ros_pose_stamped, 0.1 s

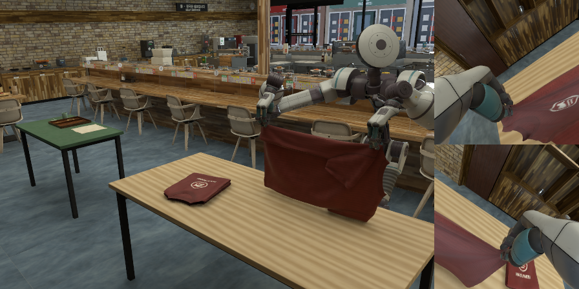R 746 -312 409, 5 0 -100, 100 4 5, 0, tips 22 47 153, 31 64 155, 7 63 154. L 750 287 409, 5 0 -100, -100 7 -5, 0, tips 21 -45 154, 30 -64 155, 7 -63 154. Base. Camera 2274 883 909, -66 -68 -30, -71 70 -4
right_pose: {position: {x: 0.7460, y: -0.3117, z: 0.4089}, orientation: {x: 0.693, y: 0.721, z: 0.020, w: 0.018}}
right_gripper: {position: 0.0000}
right_thumb: {thumb_x: 0.0216, thumb_y: 0.0466, thumb_z: 0.1533}
right_index: {index_x: 0.0306, index_y: 0.0639, index_z: 0.1550}
right_middle: {middle_x: 0.0072, middle_y: 0.0628, middle_z: 0.1538}
left_pose: {position: {x: 0.7505, y: 0.2872, z: 0.4088}, orientation: {x: -0.682, y: 0.731, z: -0.019, w: 0.017}}
left_gripper: {position: 0.0000}
left_thumb: {thumb_x: 0.0210, thumb_y: -0.0447, thumb_z: 0.1541}
left_index: {index_x: 0.0304, index_y: -0.0637, index_z: 0.1553}
left_middle: {middle_x: 0.0072, middle_y: -0.0626, middle_z: 0.1541}
base: {forward: 0.0000, left: 0.0000, turn_left: 0.000}

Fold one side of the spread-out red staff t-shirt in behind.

right_pose: {position: {x: 0.7694, y: -0.3121, z: 0.3854}, orientation: {x: 0.696, y: 0.718, z: 0.013, w: 0.013}}
right_thumb: {thumb_x: 0.0259, thumb_y: 0.0840, thumb_z: 0.1355}
right_index: {index_x: 0.0281, index_y: 0.0385, index_z: 0.1424}
right_middle: {middle_x: 0.0071, middle_y: 0.0516, middle_z: 0.1477}
left_pose: {position: {x: 0.7739, y: 0.2865, z: 0.3850}, orientation: {x: -0.685, y: 0.728, z: -0.016, w: 0.011}}
left_thumb: {thumb_x: 0.0257, thumb_y: -0.0857, thumb_z: 0.1351}
left_index: {index_x: 0.0279, index_y: -0.0351, index_z: 0.1414}
left_middle: {middle_x: 0.0071, middle_y: -0.0507, middle_z: 0.1477}
base: {forward: 0.0001, left: 0.0000, turn_left: 0.000}
